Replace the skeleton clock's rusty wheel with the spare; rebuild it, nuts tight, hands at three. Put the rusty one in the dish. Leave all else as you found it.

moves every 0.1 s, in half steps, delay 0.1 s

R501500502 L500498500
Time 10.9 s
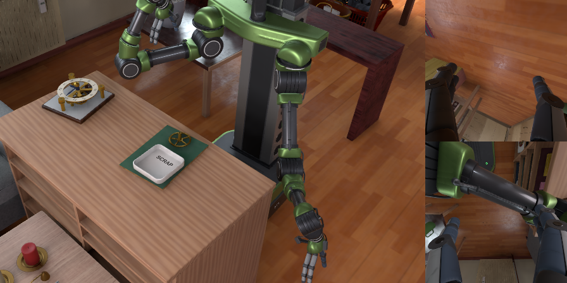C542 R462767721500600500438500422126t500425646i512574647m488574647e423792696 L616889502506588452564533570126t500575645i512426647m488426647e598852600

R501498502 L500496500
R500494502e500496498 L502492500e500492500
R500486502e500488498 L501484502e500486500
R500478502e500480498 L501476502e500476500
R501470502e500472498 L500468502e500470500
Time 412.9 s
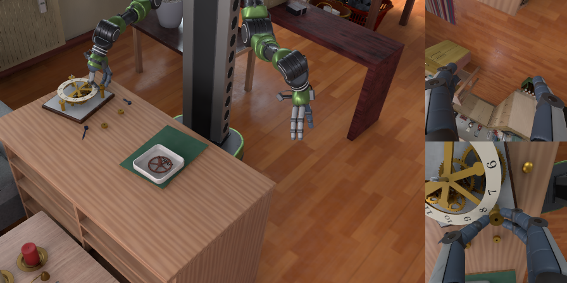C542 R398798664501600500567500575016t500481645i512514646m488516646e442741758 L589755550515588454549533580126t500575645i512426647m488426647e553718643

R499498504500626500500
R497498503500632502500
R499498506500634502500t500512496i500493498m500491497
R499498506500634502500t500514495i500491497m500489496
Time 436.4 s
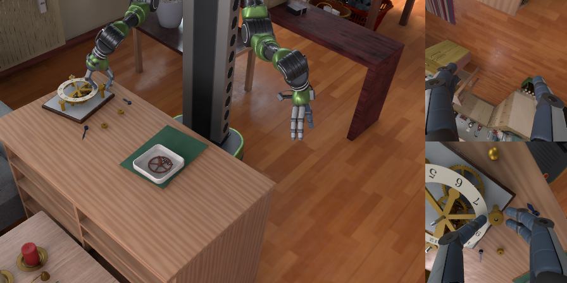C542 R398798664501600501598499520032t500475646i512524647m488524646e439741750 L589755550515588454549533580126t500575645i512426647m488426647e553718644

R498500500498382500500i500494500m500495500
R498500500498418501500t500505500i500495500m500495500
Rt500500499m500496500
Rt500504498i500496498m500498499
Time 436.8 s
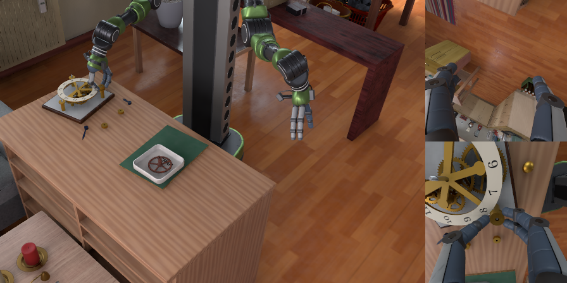C542 R398798663501600501560499580020t500481646i512519647m488518646e442741757 L589755550515588454549533580126t500575645i512426647m488426647e553718643

Rt500510496i500491497m500495498
Ri500492497
Rt500507498i500493498m500497499
Rt500507497i500492497m500496498
R499498504500504500500t500509497i500490497m500494498
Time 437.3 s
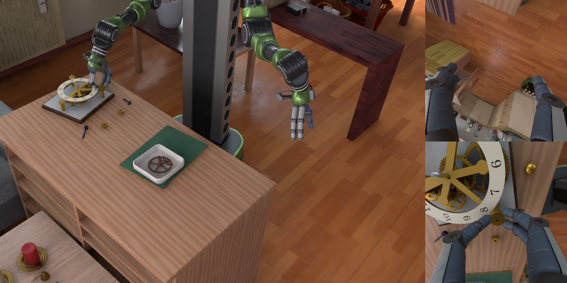C542 R398798663501600500558499581017t500483644i512518647m488517646e442741757 L589755550515588454549533580126t500575645i512426647m488426647e553718643

R499498504500538500500
R499498504500578500500t500511496i500489496m500493498
R499500504500610500500
R499500506500626500500t500514495i500489496m500492497
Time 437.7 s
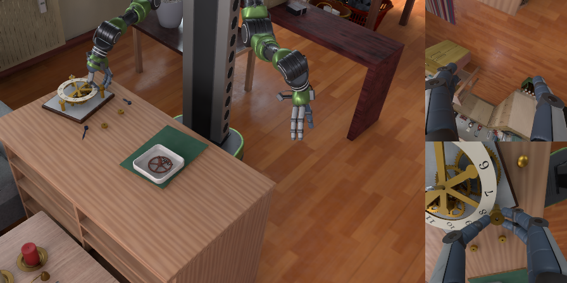C542 R398798663501600500579499562017t500483645i512516646m488517646e441741756 L589755550515588454549533580126t500575645i512426647m488426647e553718643

R500498502500492500500t500515494m500490497
Ri500493497
Rm500490496
Ri500492497
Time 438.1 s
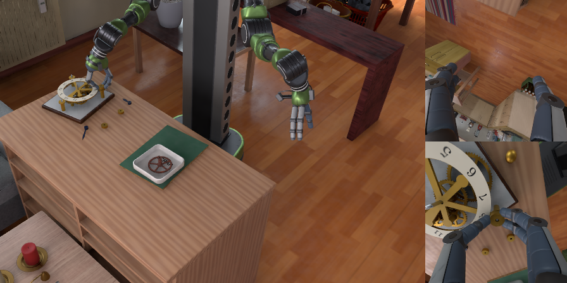C542 R398798664502600501585498553015t500483644i512515646m488517646e440741754 L589755550515588454549533580126t500575645i512426647m488426647e553718643

hold
Rt500515494i500490497m500489496
R502498500498514500500
R501498502498532500500t500513495i500491497m500491497
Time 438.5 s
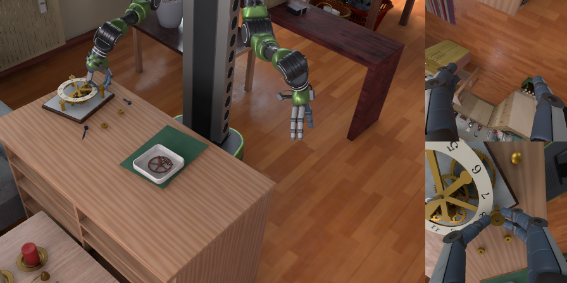C542 R398798663501600501582499557015t500484644i512515646m488517645e441741755 L589755550515588454549533580126t500575645i512426647m488426647e553718643

R502498500500532500500t500505498i500497499m500496499
Rt500499500i500501500m500501500
R502498500500506500500t500498500i500503500m500502500
Rt500497500i500504500m500503500
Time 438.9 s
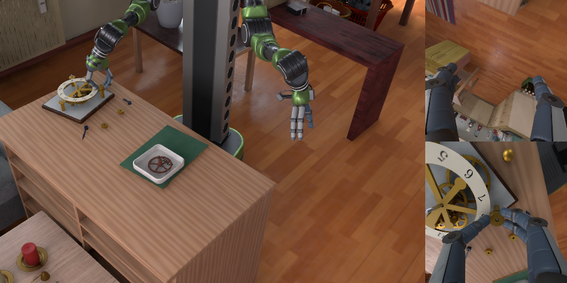C542 R398798664501600501590499543017t500482645i512515646m488518646e440741753 L589755550515588454549533580126t500575645i512426647m488426647e553718643

Rt500497500i500505500m500504500
Rt500497500m500502500
Ri500504500m500502500
Rt500498500i500503500m500502500
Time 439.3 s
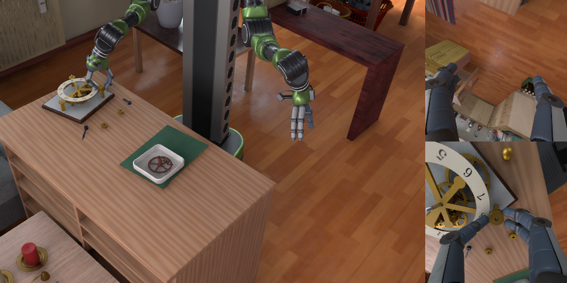C542 R398798663501600500590499543026t500478645i512521646m488521646e440741753 L589755550515588454549533580126t500575645i512426647m488426647e553718643

R497490503500494500500t500498500
R498480501500488500500t500498501m500502501
R500470502500482500500
R500464500500478500500
R502468490500482500500
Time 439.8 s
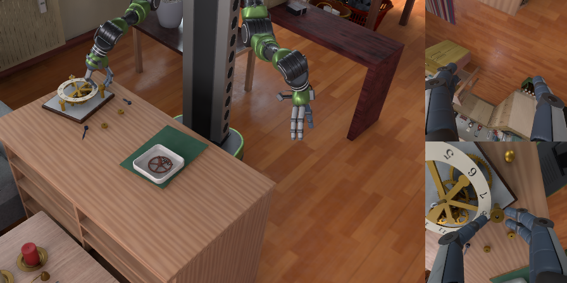C542 R398795663501600500588499548030t500476645i512523646m488523647e441741754 L589755550515588454549533580126t500575645i512426647m488426647e553718643

R506480475
R512496447498502500500
R517510420498512500500
R521522402500520500500
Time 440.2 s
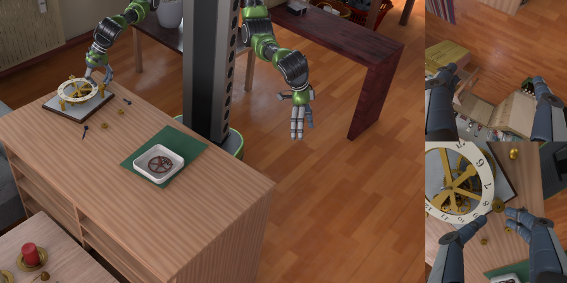C542 R399792659501600500584499554030t500476646i512523646m488524647e440741751 L589755550515588454549533580126t500575645i512426647m488426647e553718643

R523532392500522502500
R523538390500524502500
R523538390498524501500
R522536398498522500500
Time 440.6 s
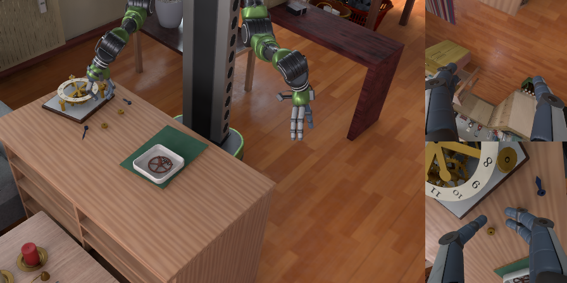C542 R403797640500600501590499543030t500476646i512523646m488524647e436738732 L589755549515588454549533580126t500575645i512426647m488426647e553718643

R520534406498520500500
R516532430498514500500
R510528455498510501500
R506520481
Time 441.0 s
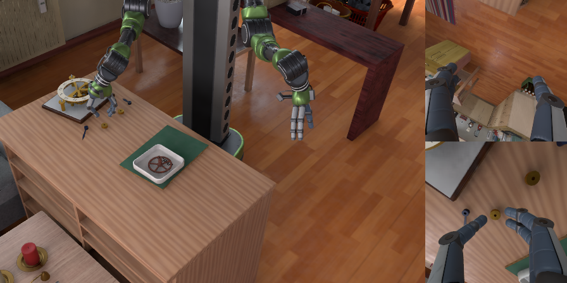C542 R407803624500600500595500532030t500476646i512523646m488524647e435730712 L589755550515588454549533580126t500575645i512426647m488426647e553718644

hold
hold
hold
hold
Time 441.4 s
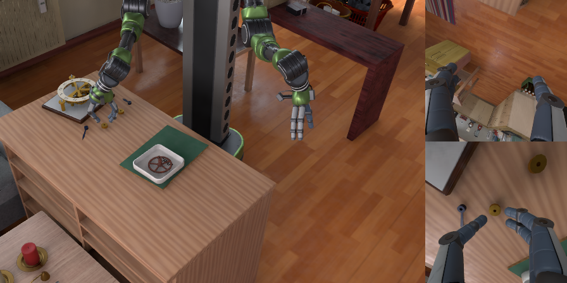C542 R408806619500600499596500529030t500476646i512523646m488524647e435728708 L589755550515588454549533580126t500575645i512426647m488426647e553718644

hold
hold
R498500501
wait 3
R495510503
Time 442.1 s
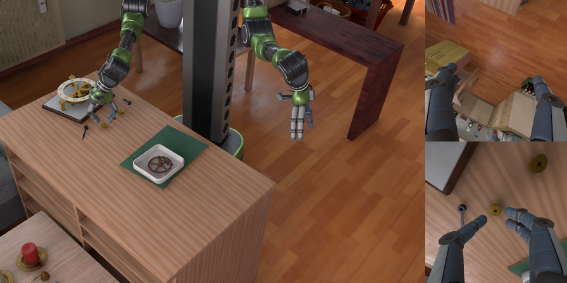C542 R408807619500600499596500529030t500476646i512523646m488524647e435728708 L589755550515588454549533580126t500575645i512426647m488426647e553718644

R493522504502502500500
R492532506
R495534505
R497528505
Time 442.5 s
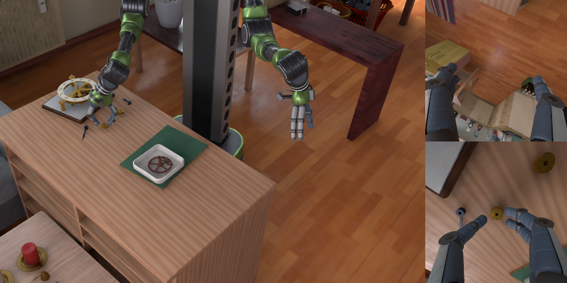C542 R407811620500600500596500528030t500476646i512523646m488524647e435727706 L589755550515588454549533580126t500575645i512426647m488426647e553718644

R500518502
R499510504
hold
hold
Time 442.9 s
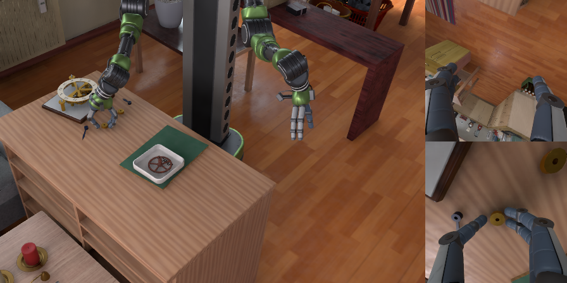C542 R407814620500600501596500528030t500476646i512523646m488524647e434726704 L589755550515588454549533580126t500575645i512426647m488426647e553718644

Rt500505500i500497501m500495500
Ri500496501
Rt500505500i500495500m500495500
Rt500505500i500494500m500495500
Rt500505500i500494500m500495500
